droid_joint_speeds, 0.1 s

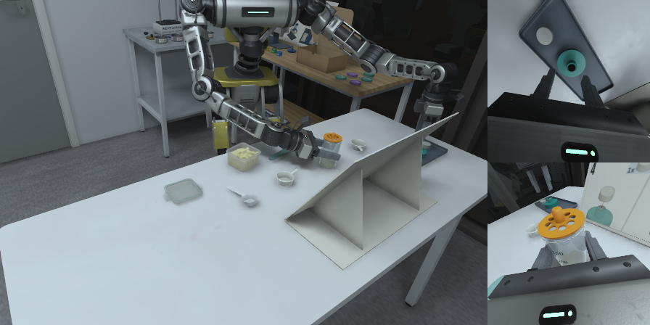R joints 38 -2 -51 52 -74 38 -87, 501 174 51, 18 95 -26, 98 -19 0, 54. L joints 41 46 -16 62 -134 101 52, 479 499 82, -1 -1 -100, 89 -46 0, 50. Torso joints 395. Base. Camera 1346 -330 602, -81 20 -55, 21 98 4

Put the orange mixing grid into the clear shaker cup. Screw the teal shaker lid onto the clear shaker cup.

[0.00, 0.00, 0.00, 0.00, 0.00, 0.00, 0.00, 0.56, 0.02, -0.05, -0.03, -0.10, -0.03, -0.08, -0.03, 0.54, 0.000, 0.000, 0.000, 0.00]
